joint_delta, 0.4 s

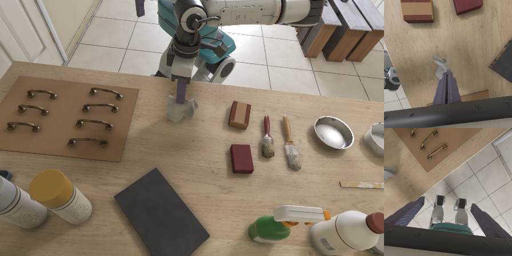R joints 136 -2 -97 71 -43 97 -107, 366 70 250, 0 0 -100, 0 -100 0, 128. L joints -21 117 31 104 113 -88 -23, 415 403 126, 7 3 -100, 75 66 7, 2. Torso joints 230. Camera 728 748 666, -41 -37 -83, -75 65 8

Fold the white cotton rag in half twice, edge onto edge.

R500500500499500501500500 L439508523400426606318501
